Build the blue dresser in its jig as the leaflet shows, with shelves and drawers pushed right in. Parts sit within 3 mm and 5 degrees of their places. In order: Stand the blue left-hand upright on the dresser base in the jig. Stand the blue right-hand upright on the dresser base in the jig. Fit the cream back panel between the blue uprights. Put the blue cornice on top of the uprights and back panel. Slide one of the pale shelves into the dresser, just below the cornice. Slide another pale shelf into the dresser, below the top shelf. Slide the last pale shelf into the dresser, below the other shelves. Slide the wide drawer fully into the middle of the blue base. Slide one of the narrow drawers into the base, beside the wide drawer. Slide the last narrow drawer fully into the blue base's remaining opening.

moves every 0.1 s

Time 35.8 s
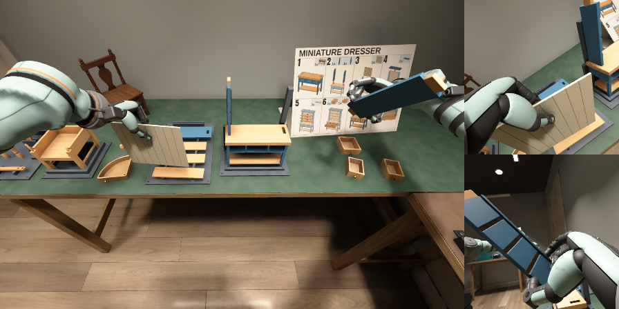C549 R567564334431530434430448549025t513514591i513565591m505538553e609559281 L452580334531595501496502400000t514468605i518458605m504457604e378560269

R488486491481497527500
R489486491480497527500
R489486491480497527500
R491486492481498528500
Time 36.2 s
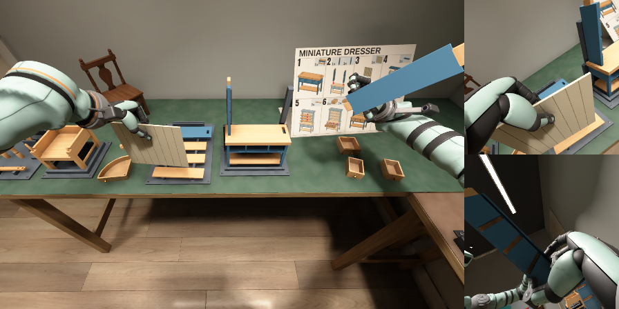C549 R562556331433480429451439563025t513514591i513565591m505538553e610569277 L452580334531595501496502400000t514468605i518458605m504457604e378560269

R492486493481499528500
R493486493481499528500
R494486493482499528500e501517490
R494486494482500528500
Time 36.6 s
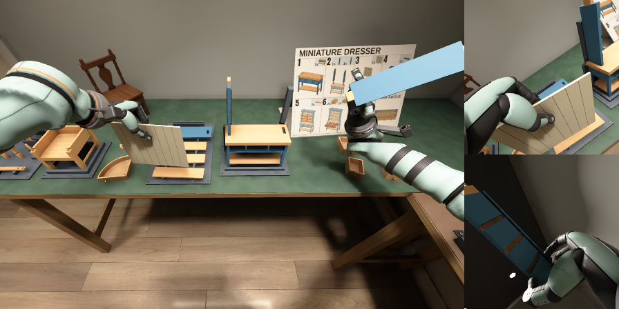C549 R560549329453436439477443578025t513514591i513565591m505538553e611578271 L452580334531595501496502400000t514468605i518458606m504457604e378560269

R495487495482501528500
R497487497483502529500
R497487498484502530500
R498487499485502530500
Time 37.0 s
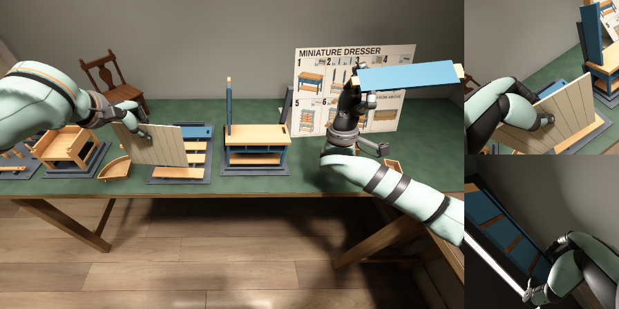C549 R559543329488409460501460591025t513514591i513565591m505538553e608588269 L452580334531595501496502400000t514468605i518458606m504457604e378560269

R499488500486502530500 Lt503482493m499504498
R499489502488503530500
R499490505489504530500
R498491507490504532500t502519493i503482494e450517517
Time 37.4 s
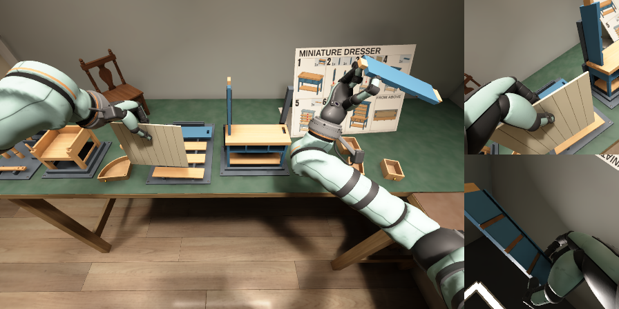C549 R561538331530408477520483596025t513514591i513565591m505538553e593599273 L452580334531595501496502400000t514467604i518457606m503457604e378560269

R498493509492504532500
R497495512495503532500 Lt502483493m501503499
R496498514497503533500
R493502516500501533500
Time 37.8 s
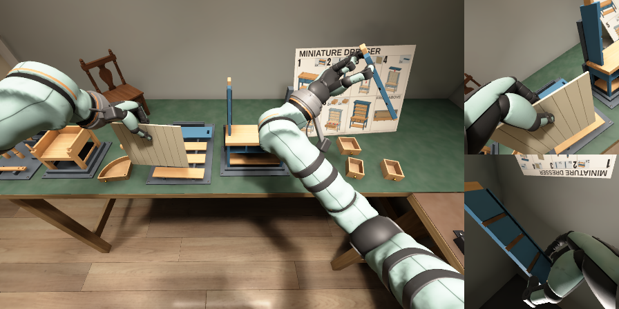C549 R561538337571432481529503596024t515515591i513566591m505538553e567601281 L452580334531595501496502400000t514467604i518457606m503456605e378560269

R489507518503499533500e456477521
R483512519505496532500e470470522
R478516520507493531500e473473516
R471521518509490528500e474481509
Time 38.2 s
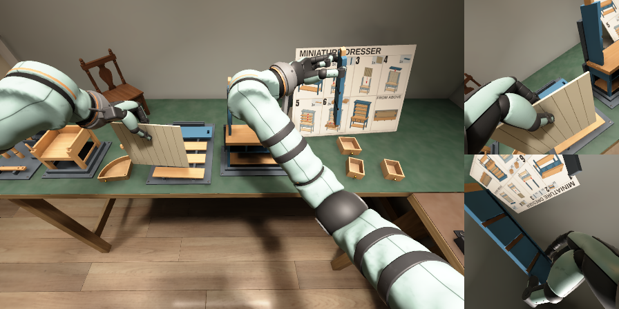C549 R554545346595474482520508598024t515515591i513566591m505538553e551591289 L452580334531595501496502400000t514467604i518457606m503456605e378560269

R467525516509488525500
R472525515508490519500 Lm500505498
R480523513506492513500
R490516509504495508500
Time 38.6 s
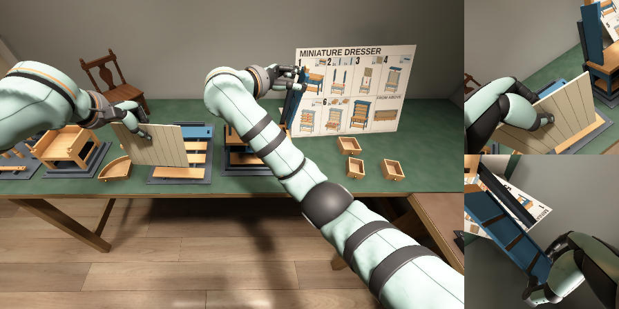C549 R541558354600505496504500600024t515515591i513566591m505538553e545587291 L452580334531595501496502400000t514467604i518457606m503456605e378560269

R498509505
hold
R501499499500499500500
hold
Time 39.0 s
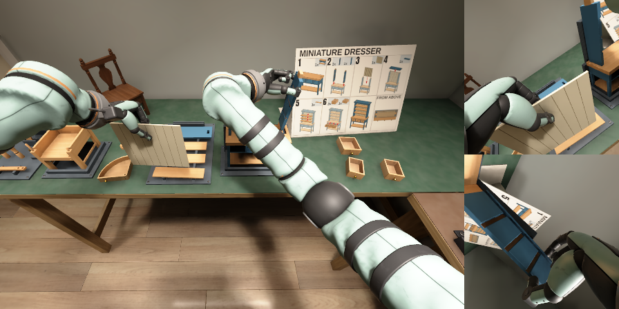C549 R540561356600507498503499600024t515515591i513566591m505538553e545587291 L452580334531595501496502400000t514467604i518457606m503456605e378560269

hold
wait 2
R503498498
hold
hold
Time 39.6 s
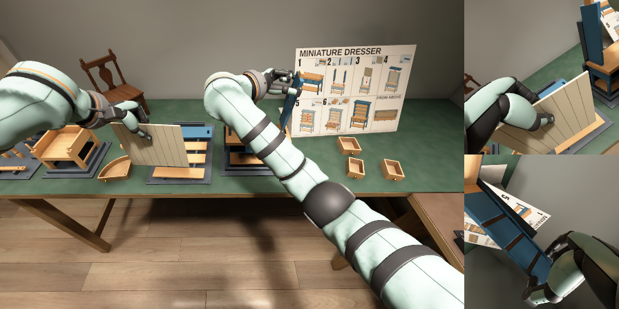C549 R541560355600507498502499600024t515515591i513566591m505538553e546587291 L452580334531595501496502400000t514467604i518457606m503456605e378560269

hold
R507500500498499500500t499518493i503481493
R511501500497498499500
R508502500498498499500 Lt501483493
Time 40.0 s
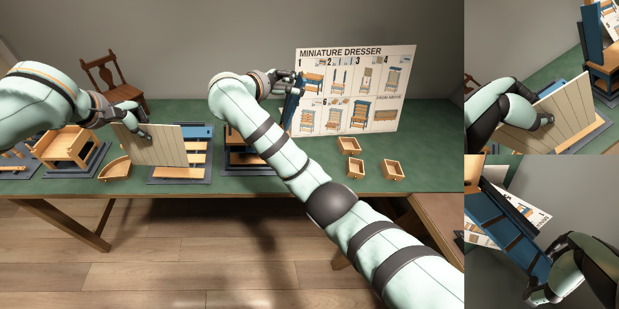C549 R543561356600507499501501600024t514515591i513566591m505538553e548588290 L452580334531595501496502400000t514467604i518457606m503456605e378560269

R504502499
hold
hold
hold
hold
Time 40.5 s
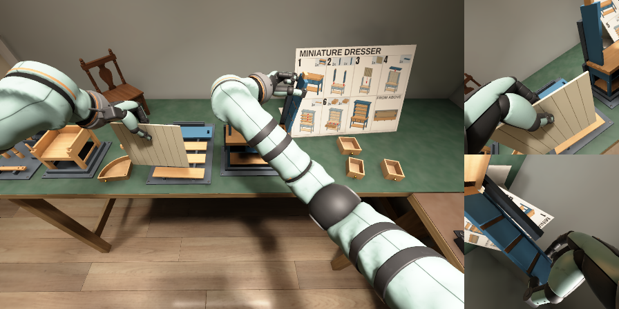C549 R543562356600506500500502600024t513515591i513566591m505538553e549589290 L452580334531595501496502400000t513467604i518457606m503456605e378560269

R500499499502500500500
R499499499503500500500
R499500500
R500501500501500500500
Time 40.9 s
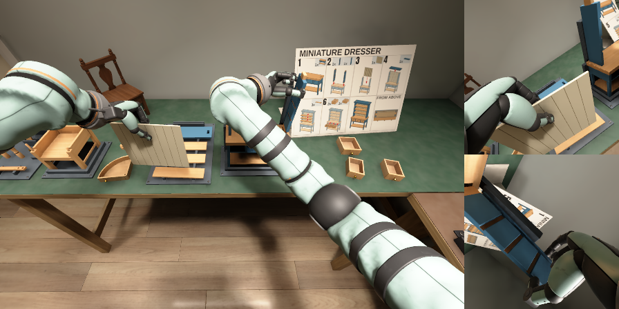C549 R543562356600506500500499600024t513515591i513566591m505538553e549588290 L452580334531595501496502400000t513467604i518457606m503456605e378560269

R501503500
R502504499
R501502498
R501500499
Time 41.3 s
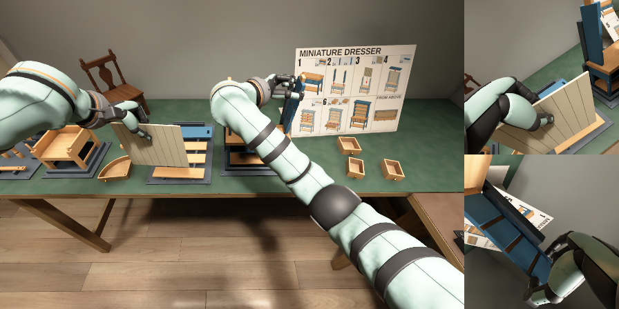C549 R543564357600506500500499600024t513515591i513566591m505538553e549589290 L452580334531595501496502400000t513467604i518457606m503456605e378560269

R501499499
hold
hold
R500500498
R498501498500500499500 Li499508497m501505497
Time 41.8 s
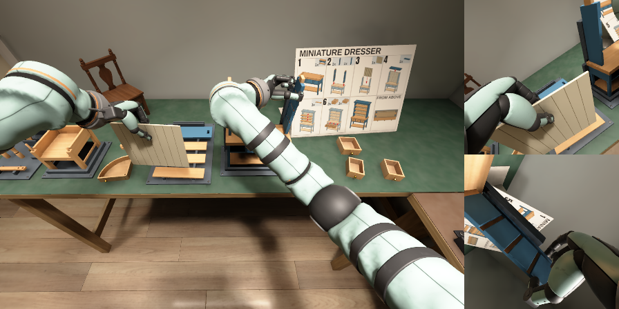C549 R542565357600506500500499600024t513515591i513566591m505538553e549589290 L452580334531595501496502400000t513467604i518457606m503456605e378560269

R498501499500500497500
R498501499500500497500
R498501499499500498500
R498501499499500498500t500514496i502485495
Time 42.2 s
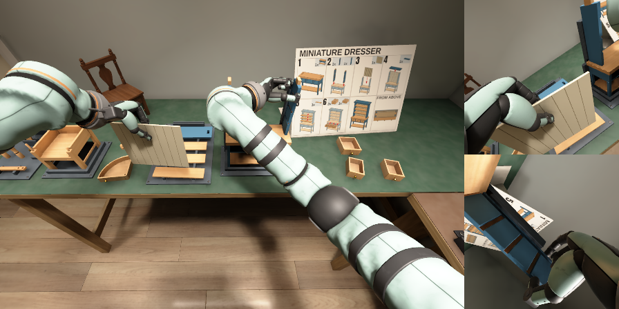C549 R541566357600501500500500600024t513515591i513566591m505538553e548589290 L452580334531595501496502400000t513467604i518457606m504456605e378560269

Rt500505499i501494499
R501500498t500499500i500501500
R501500498t500499500
Rt500498500i500502500
Rt499498500i500502500
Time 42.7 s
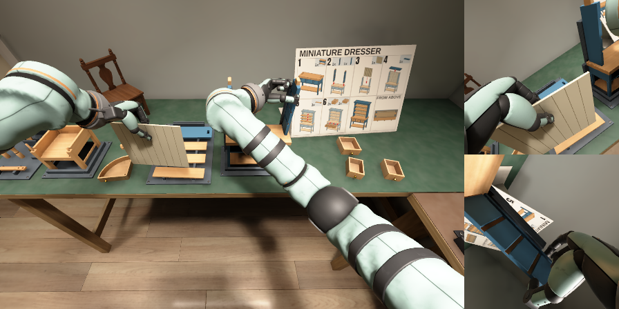C549 R541566357600501500500500600027t513513591i513568592m505538553e548590290 L452580334531595501496502400000t513467604i518457606m504456605e378560269

Rt500495500i500505504m500500501
Rt500492503i500507506m500499504
Ri500504504m500498506
Rt500496503i500500501m500499506
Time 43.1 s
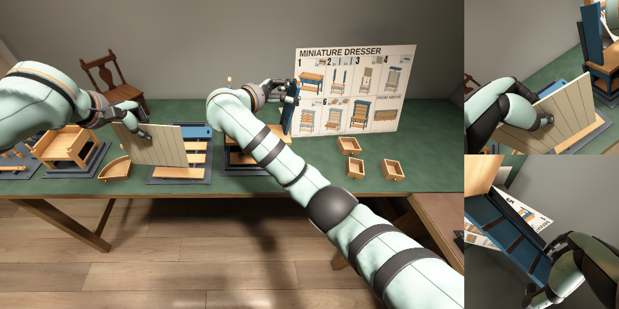C549 R541566357600501500500500600037t513506593i513575597m505537556e548590290 L452580334531595501496502400000t513467604i518457606m504456605e378560269

Rt500499501m500500505
Ri500499499m500500504
R501497499 L502496499
R501493499 L507491501498500500500
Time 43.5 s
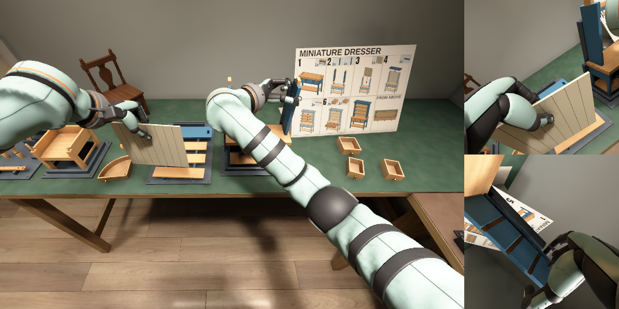C549 R541566357600501500500500600037t513505594i513573596m505536562e548589290 L452580334531595501496502400000t513467604i518457606m504456605e378560269

R502486498 L513483503496499501500
R503476498 L522470505493499502500
R506470495500499502500e500488507 L529459507490498501500
R515470487499498507500 L533454508489498502500
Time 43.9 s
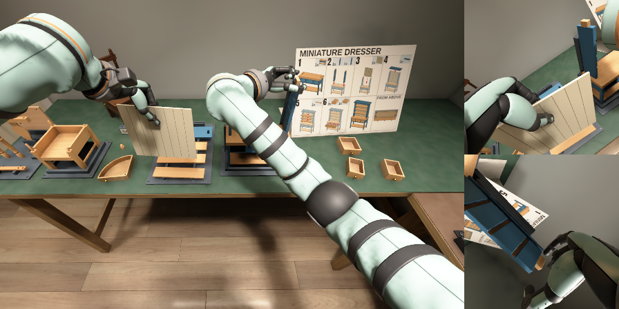C549 R542557356600502501499500600037t513505594i513573596m505536562e548586291 L461568336530595491498491400000t513467604i518457606m504456605e387551280

R526473478497498511500 L535452508488498502500
R536477470496497515500 L536451508487497502500
R542481465496496518500 L537452509487496503500
R542483465496497517500 L538454511488496503500
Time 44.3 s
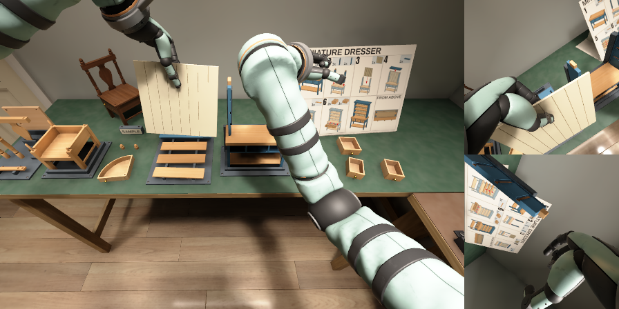C549 R556548344597525506493504600037t513505594i513573596m505536562e548590289 L476548340527592473503471404000t513467604i518457606m504456605e407531292

R537485470496498515500 L541458514491497502500
R526490479497499511500 L543463517495496501500
R515494487499500506500 L544468520501496500500
R507496493500500503500 L545473523508496499500
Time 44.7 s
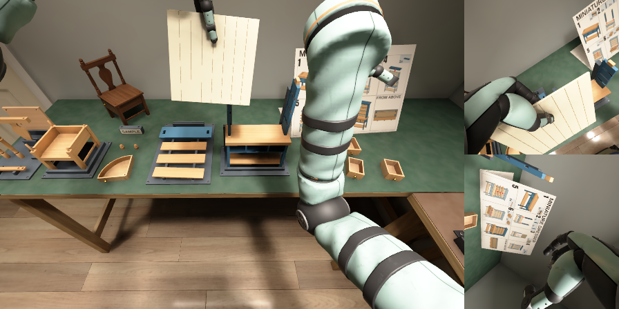C549 R567544335591541508489506599037t513505594i513573596m505536562e542590288 L494531348526590466509462408000t513467604i518457606m504456605e436517295

L545479524514496498500
L543486523518496497500
L537493522519497496500
L527500517517498496500
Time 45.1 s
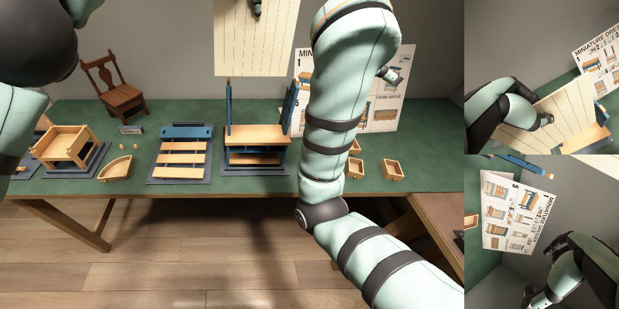C549 R568544334590542508489506599037t513505594i513573596m505536562e542589288 L513525359531594488513483402000t513467604i518457606m504456605e456514293

L517505511512499497500
L508507506507500498500
L502506501503500499500
hold
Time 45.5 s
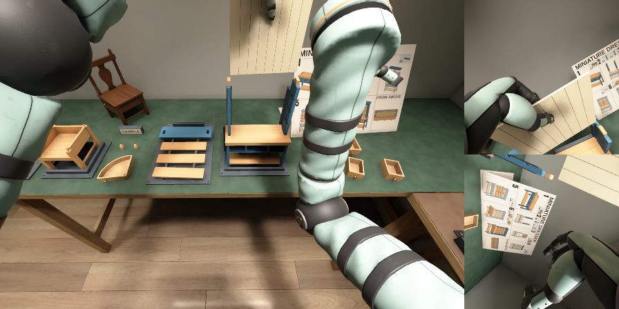C549 R568544334590542507489506599037t513505594i513573596m505536562e542589288 L519528362533594499513494401000t513467604i518457606m504456605e456516294

hold
hold
L499499499
R499498499 L499499499
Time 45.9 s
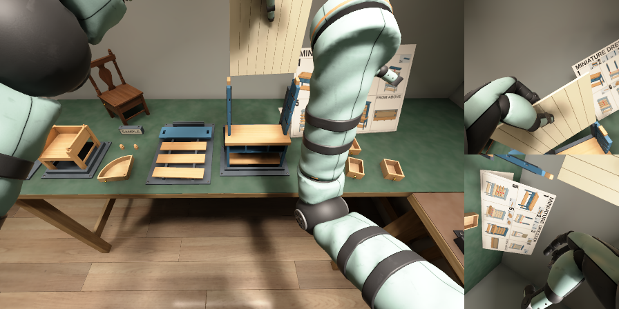C549 R568544335590542507489506599037t513505594i513573596m505536562e542589288 L518528363533594499514494401000t513467604i518457606m504456605e456517294

R498498499
hold
hold
hold
hold
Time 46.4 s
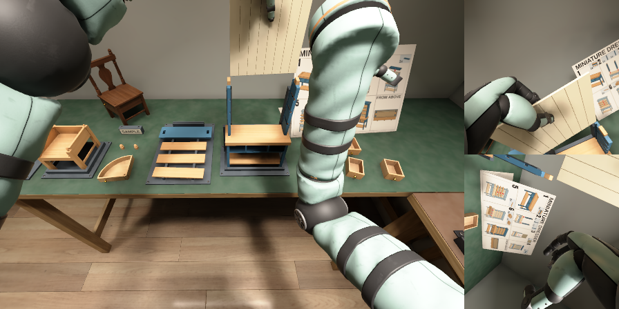C549 R567544335590542507489506599037t513505594i513573596m505536562e542589288 L518528363533594499513494401000t513467604i518457606m504456605e456517294

L499500498501504500500
L498503498501508501500
L498504498
L499504498500502500500
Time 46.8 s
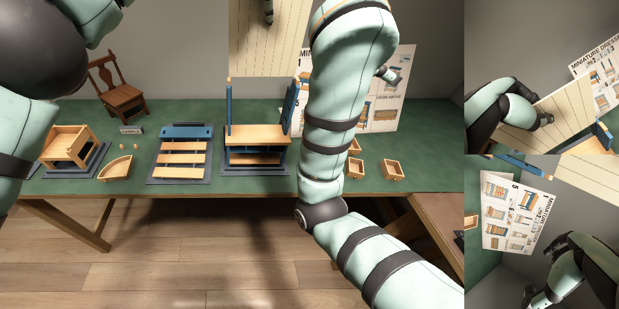C549 R567544335590542507489506599037t513505594i513573596m505536562e542589288 L518530363532595497506495400000t513467604i518457606m504456605e454518295

L500502498
hold
hold
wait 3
L499499497
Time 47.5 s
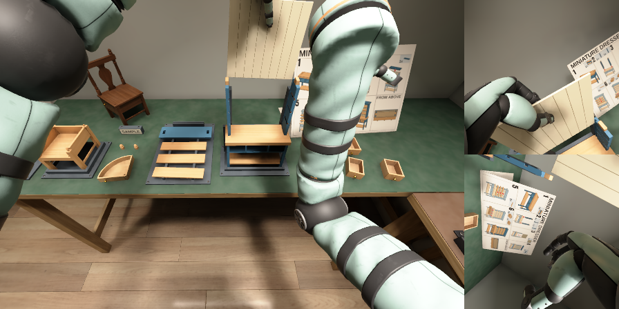C549 R567544335590542507489506599037t513505594i513573596m505536562e542589288 L518531363532595497506495400000t513467604i518457606m504457605e453519295

hold
hold
hold
L499499498502501498500
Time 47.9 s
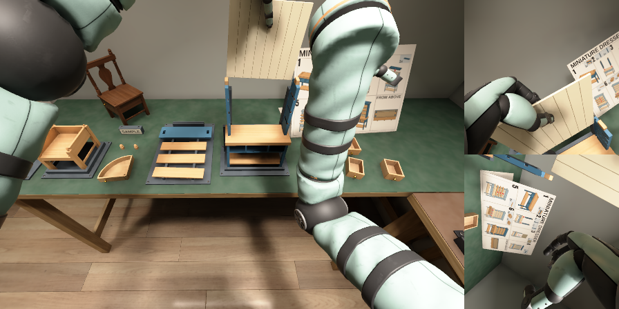C549 R567544335590542507489506599037t513505594i513573596m505536562e541589288 L518531362533594498506495400000t513467604i518457606m504456605e453519296

L498499498504502496500
L497499498504502495500
L497499498503501496500
L499500498502501498500
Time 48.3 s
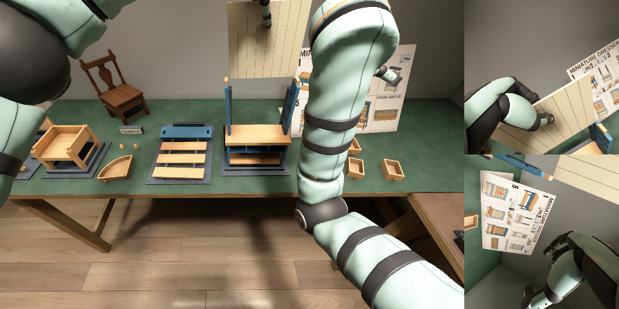C549 R567544335590542507489506599037t513505594i513573596m505536562e542589288 L518531362538592502503500400000t513467604i518457606m504456605e446521297

hold
hold
hold
L499498498
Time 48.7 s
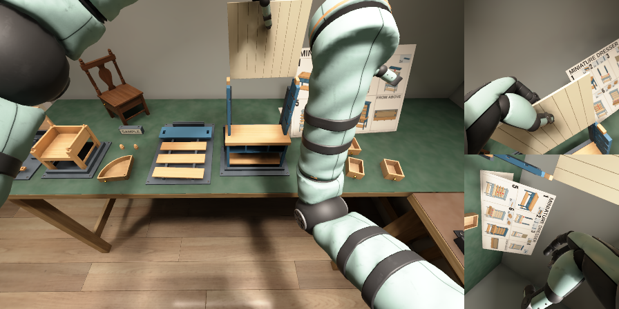C549 R567544335590542507489506599037t513505594i513573596m505536562e541589288 L518531362539592502503501400000t513467604i518457606m504456605e446521297

hold
L500499498500500501500
L502500497500500503500
hold
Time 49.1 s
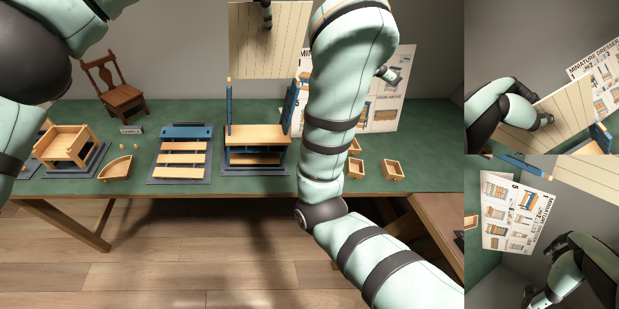C549 R567544335590542507489506599037t513505594i513573596m505536562e542589288 L518532362536593502503501400000t513467604i518457606m504456605e447521297

L500500498
L499502499
L499504499
L499503498
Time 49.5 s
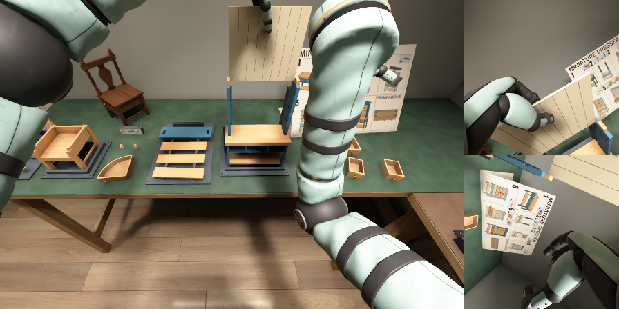C549 R567544335590542507489506599037t513505594i513573596m505536562e542589288 L518533362536593502503501400000t513467604i518457606m504456605e446522297

hold
hold
L500503498
L500509499
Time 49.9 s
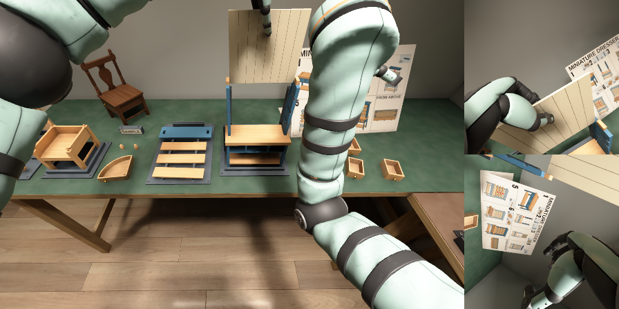C549 R567544335590542507489506599037t513505594i513573596m505536562e541589288 L518535362536593502503501400000t513467604i518457606m504456605e446522298

L500519499
L500527499
L499531499
L499532499500501501500
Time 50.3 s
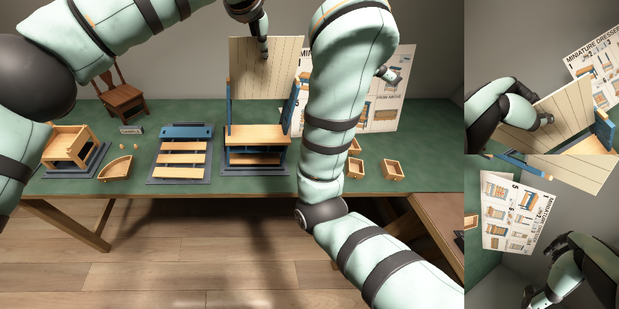C549 R567544335590542507489506599037t513505594i513573596m505536562e542589288 L518548362536593502503501400000t513467604i518457606m504456605e442529300

L500533498
L501533498
L500532499
L500529499
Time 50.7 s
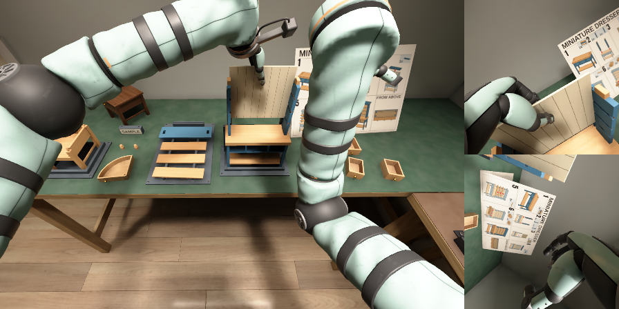C549 R567544335590542507489506599037t513505594i513573596m505536562e542589288 L518563362535594502502501400000t513467604i518457606m504456605e439537301

L500522499
L500514498
L499507498
L499504499t501488496i499506498
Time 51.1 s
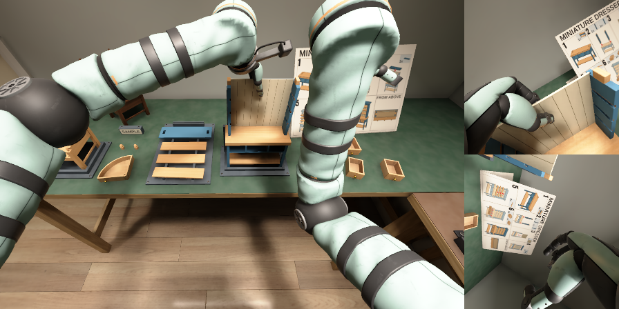C549 R567544334590542507489506599037t513505594i513573596m505536562e542589288 L518570362535594502502501400000t513467604i518457606m504456605e438542302

L500502499t500496498i500502499m500502499
Lt500501500i500499500m500499500
Lt500501500i500498501m500498500
Lt500501500i500497501m500497500
